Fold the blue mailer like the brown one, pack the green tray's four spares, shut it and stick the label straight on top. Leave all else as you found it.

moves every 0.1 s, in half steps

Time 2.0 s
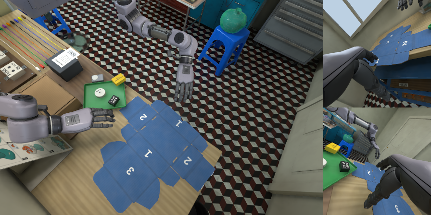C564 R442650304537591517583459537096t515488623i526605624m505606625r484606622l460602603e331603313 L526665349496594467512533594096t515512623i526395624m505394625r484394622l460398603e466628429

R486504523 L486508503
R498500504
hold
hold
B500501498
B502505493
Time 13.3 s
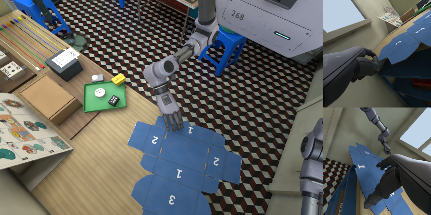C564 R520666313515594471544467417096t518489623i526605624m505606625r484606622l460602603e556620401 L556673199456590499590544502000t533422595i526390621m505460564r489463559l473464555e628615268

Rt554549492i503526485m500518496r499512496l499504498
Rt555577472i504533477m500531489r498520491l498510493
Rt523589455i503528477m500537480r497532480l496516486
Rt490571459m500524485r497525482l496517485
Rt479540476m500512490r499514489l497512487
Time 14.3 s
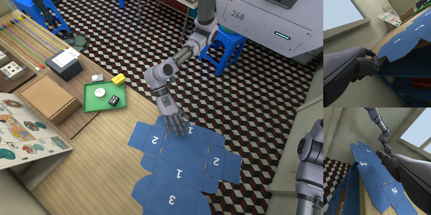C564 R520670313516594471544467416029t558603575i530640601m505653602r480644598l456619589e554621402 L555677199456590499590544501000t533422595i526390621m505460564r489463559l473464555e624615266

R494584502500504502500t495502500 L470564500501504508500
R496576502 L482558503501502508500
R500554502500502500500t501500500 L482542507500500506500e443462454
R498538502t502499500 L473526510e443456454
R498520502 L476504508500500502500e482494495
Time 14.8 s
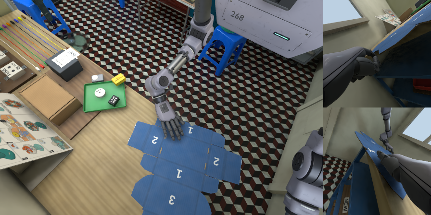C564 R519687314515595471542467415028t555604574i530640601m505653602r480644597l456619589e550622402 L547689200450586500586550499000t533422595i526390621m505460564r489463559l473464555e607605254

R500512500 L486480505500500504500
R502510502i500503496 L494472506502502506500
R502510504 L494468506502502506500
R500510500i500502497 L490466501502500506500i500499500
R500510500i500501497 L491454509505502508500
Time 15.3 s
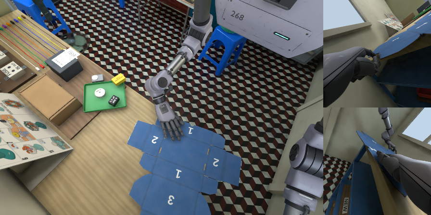C564 R519689314515594470542466416030t555604574i530643597m505654600r480645597l456620589e549623402 L544682201446584502584554499000t533422595i526391621m505460564r489463559l473464555e613612261

Rl499503496 L491434517507504508500
Ri500500498m500498503r500499502 L496418522508506505500
Ri500500498 L500416528508508503500i500498499
Ri500497501m500497504l500502496 L506416536508512501500
Ri500500497m500498503 L511420541508518501500i500497499
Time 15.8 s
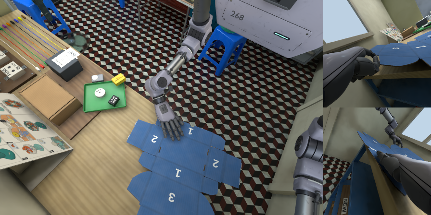C564 R518689313515594469542465416031t555604574i530643597m505656599r480647595l456621586e548623403 L544660209444582512582557497000t533422595i526392622m505460564r489463559l473464555e624617269

Ri500499498l500502496 L516428551510524501500t500500499
Ri500502495l500502496 L518438561512526501500i500496499
Ri500501499m500496504l500501496 L521452569512528499500
Ri500500502r500497504l500502495 L521464573514530495500i500498499
Ri500502500l500501498 L519478573516530493500t500500501
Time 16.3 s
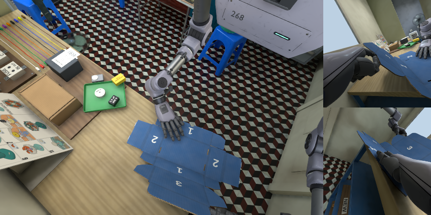C564 R519690313515594469542466416031t555604574i530644594m505655599r480646596l456623583e548623403 L549646226451581534581556484000t533422594i527388621m505460564r489463559l473464555e633616271

Ri500500502m500494506l500499502 L519490573515530491500
Ri500499503l500500502 L515514571513528483500
Rr500496504l500499502 L507542568506522474500i500501500
Rm500495506l500499501 L494562565498512468500
Ri500498502m500494506l500499501 L490564557492506466500t500503504i500502500
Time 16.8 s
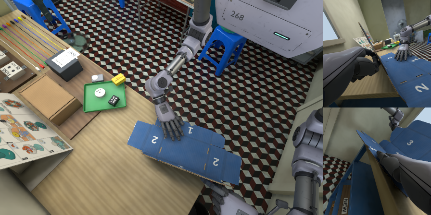C564 R519689313515594469542466416031t555604574i530645596m505654600r480645597l456622585e549623402 L552654244475585546587540472000t533421594i527388620m505460564r489463559l473464555e629621278

Ri500497503 L487560549486504467500
Rm500494506 L483556545480500469500i500502501
Ri500499500m500494507r500497503 L481544549474496474500i500502501
Ri500499500 L488524553471492480500
Ri500499501 L494512557469492486500t501500500
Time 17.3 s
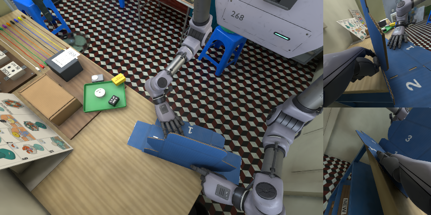C564 R519689313515594469542465416030t555604574i530643596m505653601r480644598l456622585e548623403 L549665255494596527595514471000t532423596i526391621m505460564r489463559l473464555e617627297

Ri500498502 L498512560470494494500t500499499i500501501
L502518552476496500500t500499498
L503524544482498501500
Ri500498502r500498502 L502526534490502501500i500499500
L502528528
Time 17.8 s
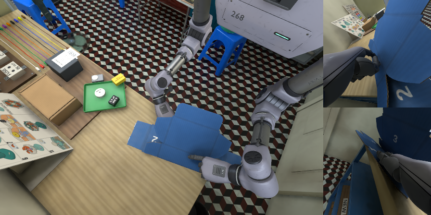C564 R519689313515594468542465416029t555604574i530642597m505653602r480644598l456622585e548623403 L549668264493599511596510473000t533422594i526391622m505460564r489463559l473464555e613628319

Rm500495506 L504530526i500498499
Ri500499502m500495506r500498502
L507512510
Ri500498503 L513492489500506496500
Ri500500501m500495506 L521478462
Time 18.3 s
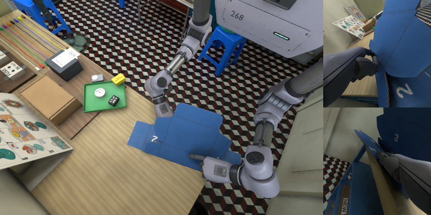C564 R518689313515594469542465416030t555604574i530643597m505654602r480644598l456622585e548623403 L550669264491599512596512473000t533422594i527387620m505460564r489463559l473464555e616629318

Rm500495506 L530474440498506498500
Rm500495505r500497503 L535482427498508502500i500503501
Rm500495505 L541496423498512506500
Rr500498502 L550508418496512506500i500502501
Rm500494506 L557516422492506507500i500500501
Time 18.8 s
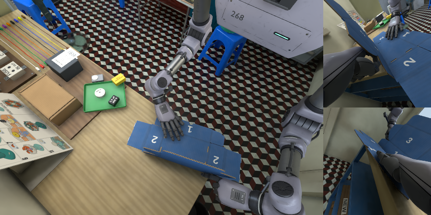C564 R518689313515594469542465416030t555604574i530644597m505654602r480644598l456622585e548623403 L561666243489599511593514465000t533422594i526391622m505460564r489463559l473464555e630626296

L547516449i500499500
Rm500494506 L525510478
Rr500499503 L504502496498500500500
Ri500499500
hold
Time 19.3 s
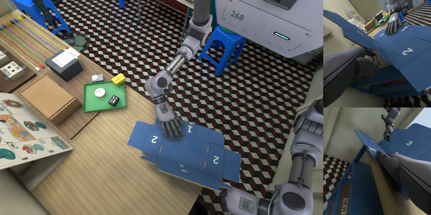C564 R518689313515594469542465416030t555604574i530644597m505654601r480645598l456622585e548623403 L566668238488599508593514465000t533422594i526390621m505460564r489463559l473464555e637623290

Ri500499500m500494507r500497504
Ri500499500r501496505 L500502502
Ri500500499r501495505 L500502504
Ri500500498r500499501
Ri500501497r500499500
Ri500502496r500498502
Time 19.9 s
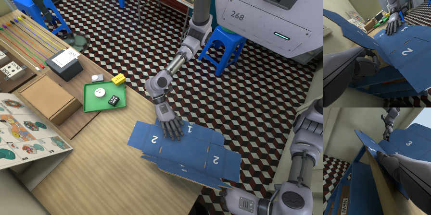C564 R518689313515594468542465416029t555604574i530643598m505653603r480644599l456622585e548623403 L566668239488599508593514465000t533422594i526390621m505460564r489463559l473464555e637623290

Ri500502495r500499501
Ri500503494m500495505r500499501 L504506498500498500500
Ri500503494r500499501 L523528486496494500500i500501499
Ri500500501m500494506r500499501 L543546483494490502500
Ri500499503 L552530502496490504500i500500499
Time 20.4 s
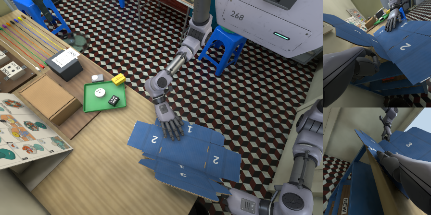C564 R518689313515594469542465416032t555604574i531646592m505654601r480645597l456622585e548623403 L570673236487599506594514468000t533422594i526391621m505460564r489463559l473464555e641622291

Ri500498504 L550508529498488506500i500499500
Ri500498503 L539494547501484510500i500500501
Rm500494507 L530494558503478514500i500499501
Rm500493507 L518494561503474514500i500501501
Ri500500499 L508496562501470514500i500500501
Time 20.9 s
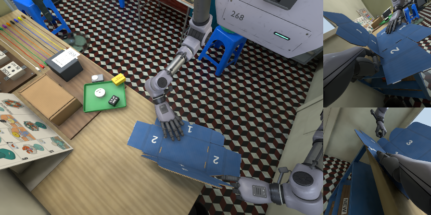C564 R519689313515594469542465416030t555604574i530644596m505654601r480645597l456622585e548623403 L579673247478597504596522484000t533422594i526390622m505460564r489463559l473464555e662615301

Rr500498502 L500498560501468514500i500499500
Ri500499500m500493507 L492498557501466512500
Ri500499501m500493508 L484500551499468512500i500502500
Rm500492509 L474502552497468514500i500502500
L467506548497468514500i500501499
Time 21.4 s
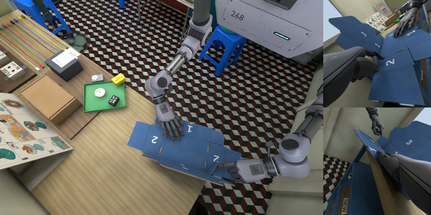C564 R519689313515594469542465416030t555604574i530644596m505654602r480645597l456622585e548623403 L576672261467594495593534513000t533422594i526393623m505460564r489463559l473464555e664613324

Ri500499502m500493508 L459510545499470512500i500498499
Ri500500501 L450514536497472512500i500496498
L444516524497474510500
Ri500499501m500494507 L445518510496478506500i500497499
L448518498498482504500
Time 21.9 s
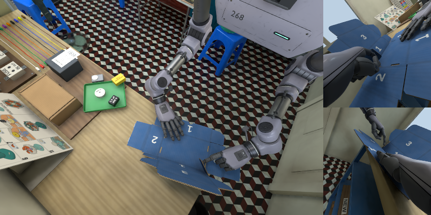C564 R518689313515594469542465416030t555604574i530644596m505654602r480644598l456622585e548623403 L563676269460590484583543535000t533422594i526390621m505460564r489463559l473464555e642617348

Rm500494506 L457516489498486502500
Rm500492508 L467514488500490500500i500499500
Rm500493507r500499501 L483506491500494500500
L502498498500500500500
Rm500492507 L528482504500512498500
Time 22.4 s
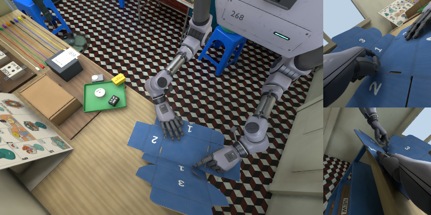C564 R518689313515594469542465416030t555604574i530644597m505654602r480644597l456622585e548623403 L556678267460590480580544541000t533422594i527389621m505460564r489463559l473464555e632618351

L555468506500524496500
L576466503502526494500
Rr500499502 L590472504504522494500i500501500
Ri500499501m500494507 L601476513503512492500
L596478519504502494500
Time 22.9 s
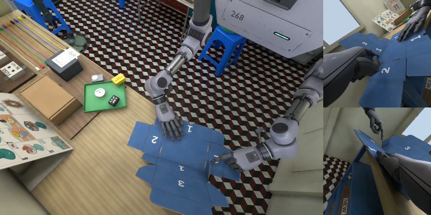C564 R519689313515594469542465416030t555604574i530643597m505653601r480645598l456622585e548623403 L576670268463592489588539526000t533422594i527389621m505460564r489463559l473464555e663610339

Rm500493508r500499501 L557486516
Ri500499502m500492509r500498502
hold
Ri500498502m500492508r500499500 L500502500
Ri499496503r500499501
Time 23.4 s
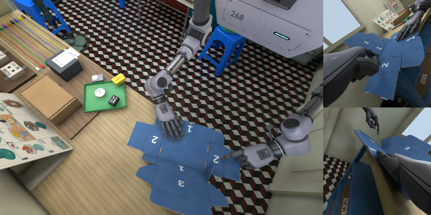C564 R518689313515594469542465416030t555604574i530643597m505653602r480645598l456622585e548623403 L584669270464593489589538527000t533422594i526390621m505460564r489463559l473464555e673603336

hold
R500500504i500499501 L494498504498498500500
R500470504 L479490517490494505500
R498438502 L462484531483492509500
R491420491500492506500i500501499m500499501r500501499 L452482537479490512500
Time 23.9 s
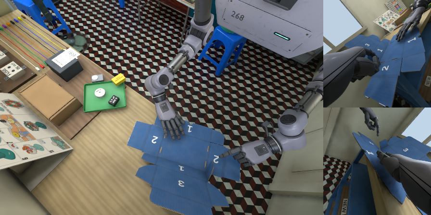C564 R519683314515594470542467416026t555604574i530642598m505646609r480644599l456622585e551622403 L580667273461590482586542527000t533422594i526390621m505460564r489463559l473464555e667604346

R480426473497484508500m500506495 L454482531479490512500
R471448458493476511500m500507493 L473488516487494509500
R467466452491472513500 L490494505
R468478450491470513500m500503496
R469482454491470513500m500503496
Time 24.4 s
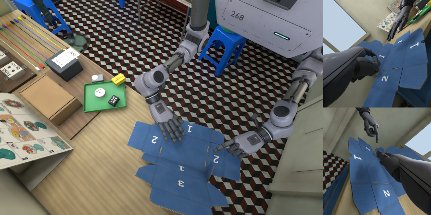C564 R512670304512594467562467429028t555604574i530643597m505651605r480645598l456622585e543626394 L574664277457586471582550527000t533422594i526390621m505460564r489463559l473464555e657604357

R465482454491468513500m500503497
R465484454491470513500m500502497
R465482452489470513500m500502498
R467482452489470513500m500501498
R465482454491472515500m500499500
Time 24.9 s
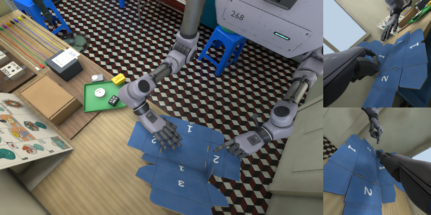C564 R502665292510592462583471452030t555604574i530643597m505654602r480645598l456622585e529629378 L574664277457586471582550527000t533422594i526390621m505460564r489463559l473464555e657604357

R469484456491474513500m500499500
R482490473494484506500
R493498492498494502500
R500502502
hold
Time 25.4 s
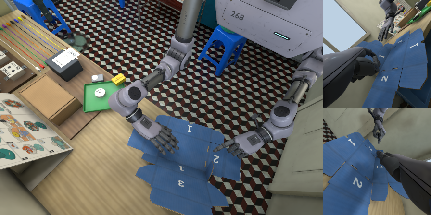C564 R498663286510591459590474464029t555604574i530643597m505653602r480645598l456622585e523628370 L574664277457586471582550527000t533422594i526390621m505460564r489463559l473464555e657604357

hold
Rt501497504i499495505m500491509r500497503
Rt498491511i498487512m500445525r503473519l502489510
Rt492484516i497475520m500399503r508419516l511450519
Rt482480515i497473519m500402454r509398475l517419494
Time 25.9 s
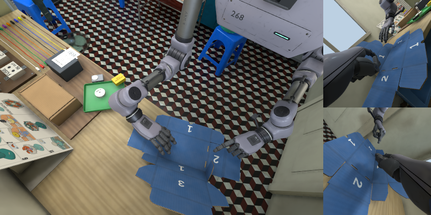C564 R498663286510591459590474464003t553596585i529630609m505597626r483612618l459606598e523628370 L574664277457586471582550527000t533422594i526390621m505460564r489463559l473464555e657604357

Rt482484509r505426441l514430462
Rt486491504i499491504m500486462l507465452
Rt494494503i500497501l501493471
Rt497497501m500500494l500500492
Rm500501495r500500498l500500497 B499499502
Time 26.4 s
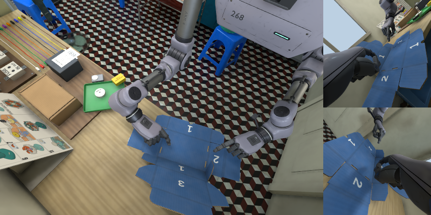C564 R498663286510591459590474464000t534579595i527611621m505539568r489538560l473536556e523628370 L574664277457586471582550527000t533422594i526390621m505460564r489463559l473464555e657604357

Rt499499501m500501496 B495492511
Rt499500500 B489481527
B482469545
B477460559
B474455566
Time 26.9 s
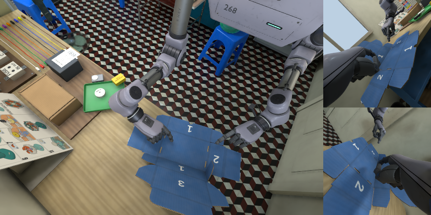C564 R501663289514591461593474475000t532578595i526610621m505540564r489538558l473536555e516628376 L577664289461586467579550536000t533422594i526390621m505460564r489463559l473464555e651604378

B474454567
B476456564
B480464552
B486475536
B493488518
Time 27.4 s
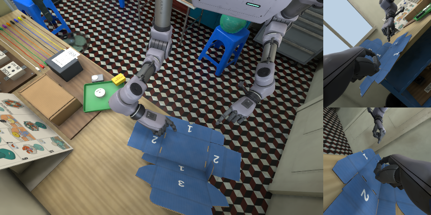C564 R505663296522591464596474493000t532578595i526610621m505540564r489538558l473536555e503628384 L579664310468586460570550551000t533422594i526390621m505460564r489463559l473464555e634604413

R504498496
hold
hold
hold
hold
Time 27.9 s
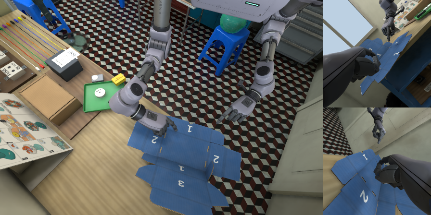C564 R506663296522591464596474495000t532578595i526610621m505540564r489538558l473536555e502628384 L580664312469586459569550552000t533422594i526390621m505460564r489463559l473464555e634604414

hold
R502516476500512500500 L489528509494512502500
R503532452500524500500 L477558518490522505500
R504538440500530500500 L477570518488526505500
R502536438500530502500 L477566516488526507500
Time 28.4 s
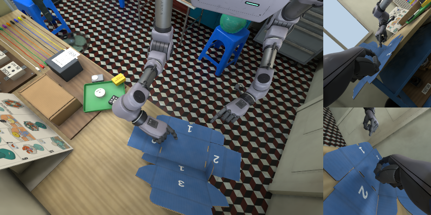C564 R506667289519591462595474484000t532578595i526610621m505540564r489538558l473536555e505628380 L577671314463583459573554543000t533422594i526390621m505460564r489463559l473464555e638607408

R502538442500530502500 L485542511492518505500
R504534446498528500500
R504524466498520500500 L500502502
hold
hold
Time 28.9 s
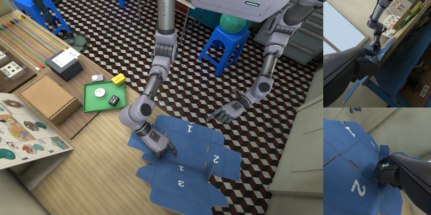C564 R506675277510591459590474464000t532578595i526610621m505540564r489538558l473536555e509627375 L574678316457580459576557532000t533422594i526390621m505460564r489463559l473464555e640609404

hold
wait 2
L500500498
hold
L502500498
hold
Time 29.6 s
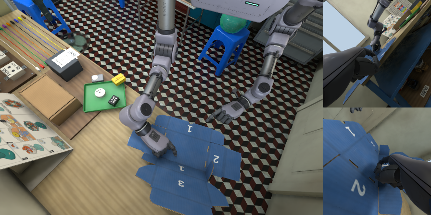C564 R506675277510591459590474464000t532578595i526610621m505540564r489538558l473536555e509627376 L574678315457580459575557532000t533422594i526390621m505460564r489463559l473464555e641609404

hold
R498514500 L498522496498498500500
R496528500 L495544492496496498500
R496530500 L493554488494496498500
R498522498 L493548486494498498500
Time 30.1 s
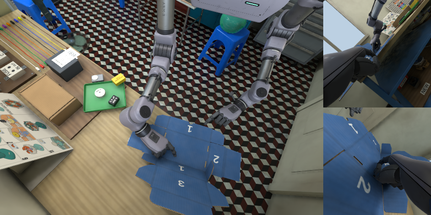C564 R506679277510591459590474464000t532578595i527612621m505540564r489538558l473536555e508627375 L574684314458580457575557533000t533422594i526390621m505460564r489463559l473464555e638612401

R502518500i500497501 L495528480496498498500
L492504474
Ri499495502 L491476481
L489456491
Ri499494503 L483448489i500499500
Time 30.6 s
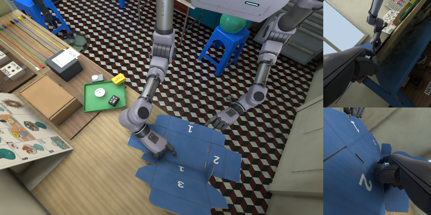C564 R506680276512590458589472464000t532578594i527615619m505540564r489538558l473536555e507627375 L571686310459579454575558532000t533422594i526392622m505460564r489463559l473464555e635614399

L477450482i500497499
Ri499492503 L472452470502502500500
Rt501498502i499490504 L471458460504506500500i501494498
Rt501497503 L470462448506510498500i501493498
Rt501496505 L474468446508514493500i501493497
